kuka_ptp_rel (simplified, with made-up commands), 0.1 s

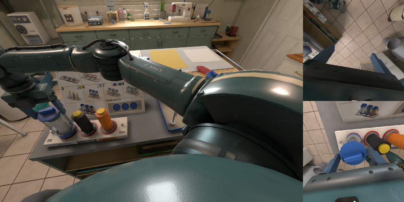R joints 93 -4 -93 47 94 -89 -100, 564 33 1053, 0 0 -100, -49 -87 0, 84. L joints 140 84 -111 111 -74 115 -150, 330 419 1207, 0 0 -100, 0 100 0, 110. Torso joints 473. Base. Head -45 46. Camera 86 -57 1403, 49 -49 -72, -71 -71 0

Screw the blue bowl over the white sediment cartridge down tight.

R: PTP_REL {A1 -0.34, A2 -0.12, A3 0.84, A4 -0.29, A5 -0.65, A6 -0.56, A7 -11.32}
